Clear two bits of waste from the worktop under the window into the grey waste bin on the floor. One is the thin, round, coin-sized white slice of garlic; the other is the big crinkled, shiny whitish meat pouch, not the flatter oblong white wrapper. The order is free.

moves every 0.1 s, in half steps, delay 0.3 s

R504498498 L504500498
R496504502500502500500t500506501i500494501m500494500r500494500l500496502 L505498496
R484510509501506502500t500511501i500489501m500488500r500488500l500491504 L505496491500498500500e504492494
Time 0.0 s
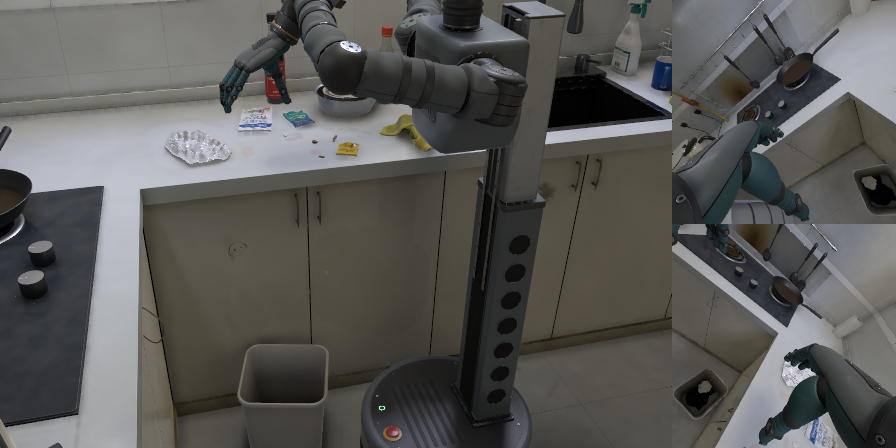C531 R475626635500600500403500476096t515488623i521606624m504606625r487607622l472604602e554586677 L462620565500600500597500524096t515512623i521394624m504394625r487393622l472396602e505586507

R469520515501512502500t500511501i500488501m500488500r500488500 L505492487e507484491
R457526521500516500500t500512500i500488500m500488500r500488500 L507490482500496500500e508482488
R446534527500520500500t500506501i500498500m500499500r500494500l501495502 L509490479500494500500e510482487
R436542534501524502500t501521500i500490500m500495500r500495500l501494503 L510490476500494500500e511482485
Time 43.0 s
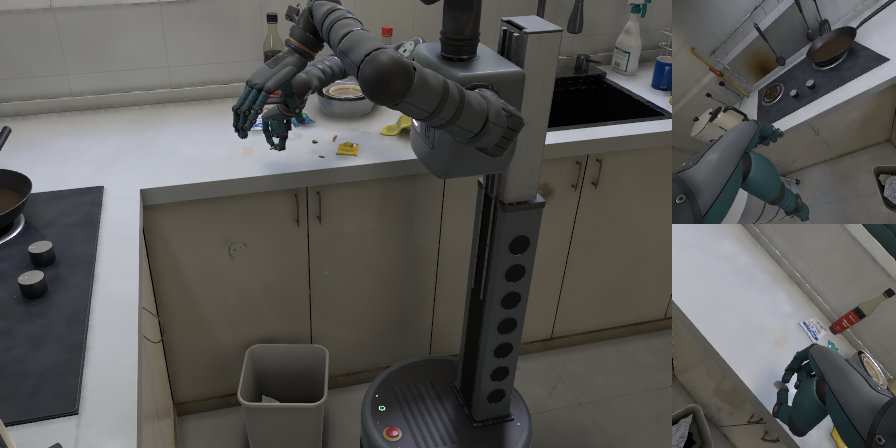C531 R462678634498600503447497585002t518533606i519557608m506544566r490541559l478540553e512631669 L470621539500600500590500544096t515512623i521394624m504394625r487393622l472396602e520583489

R511558413500466500500e472542453
R506576428500466500500e487542464
R503590445497468499500e501538476
R500598465497468499500e511530489
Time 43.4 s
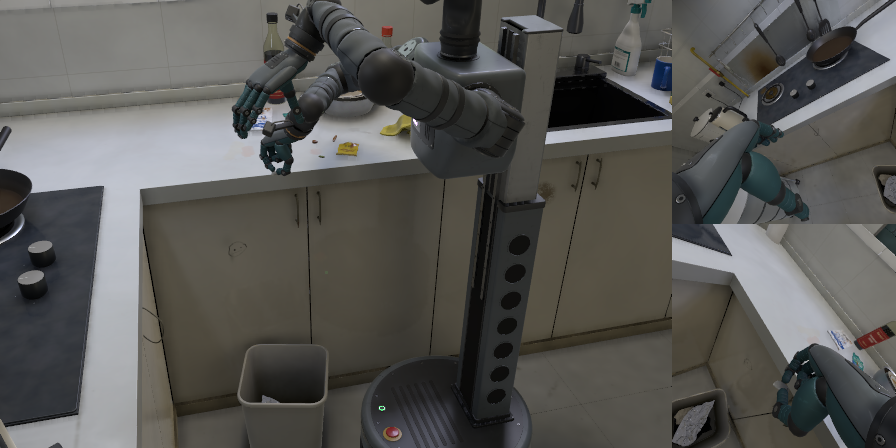C531 R464685612499600502427497569002t518533606i519557608m506544566r490541559l478540553e503639659 L470621539500600500590500544096t515512623i521394624m504394625r487393622l472396602e520583489

R500604478498468501500e516526497
R499606487498468501500e516524497
R499606492500468500500
R498606494500468500500
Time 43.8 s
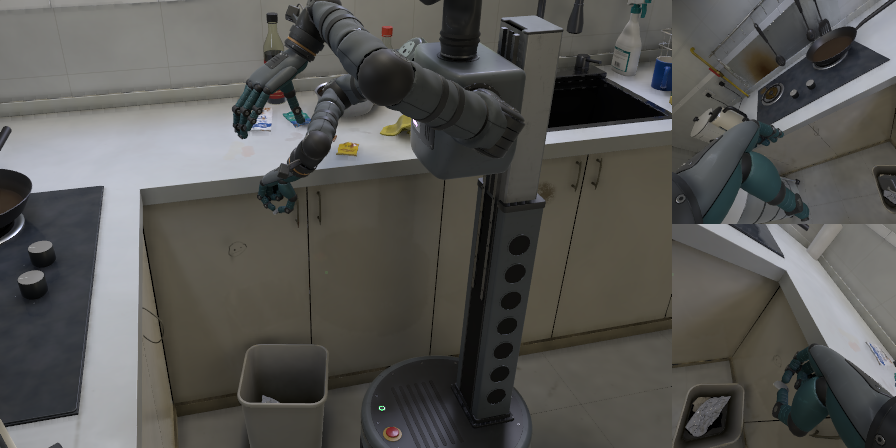C531 R464703602499600501414499551002t518533606i519557608m506544566r490541559l478540553e502648653 L470621539500600500590500544096t515512623i521394624m504394625r487393622l472396602e520583489

R498608494498468501500
R498606496498468501500
R498606496498468501500e506528474
R499606498500468500500e502530464
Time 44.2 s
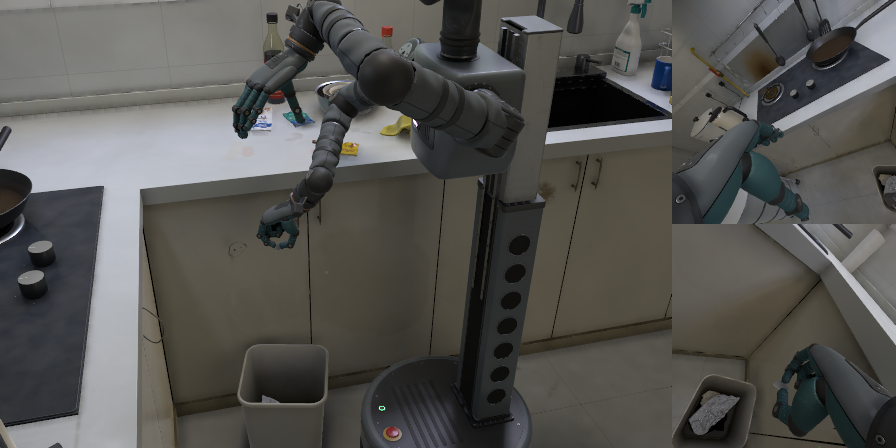C531 R464730599499600501403499525002t518533606i519557608m506544566r490541559l478540553e506654652 L470621539500600500590500544096t515512623i521394624m504394625r487393622l472396602e520583489

R497604499500472500500
R498596501498484501500
R500584500
R500572500
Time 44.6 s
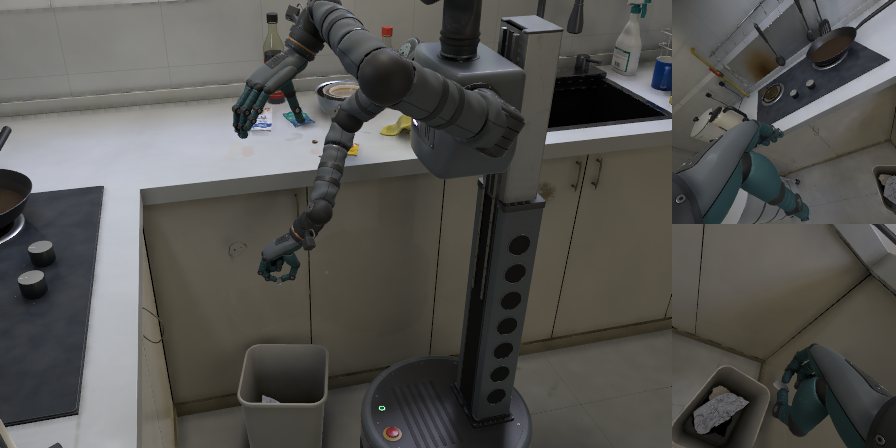C531 R463754598500600500400500501002t518533606i519557608m506544566r490541559l478540553e508661646 L470621539500600500590500544096t515512623i521394624m504394625r487393622l472396602e520583489

R500562500
R500548500
R503534501
R501518502
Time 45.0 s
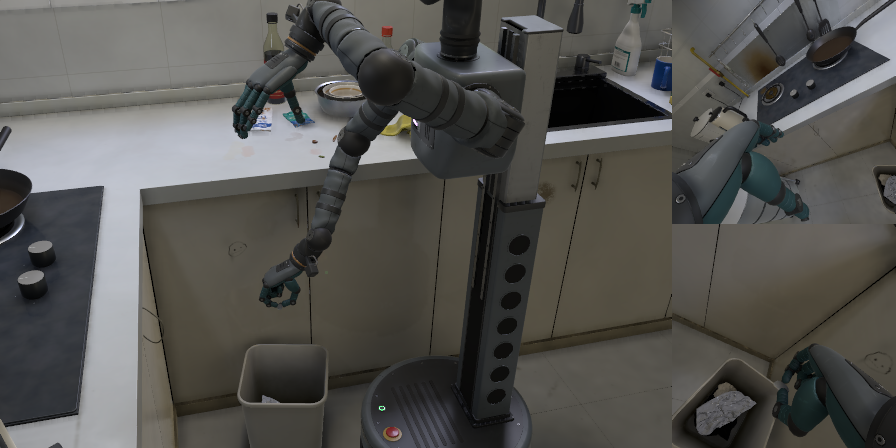C531 R463772597499600499400499496002t518533606i519557608m506544566r490541559l478540553e511670634 L470621539500600500590500544096t515512623i521394624m504394625r487393622l472396602e520583489

hold
R501498502
hold
hold
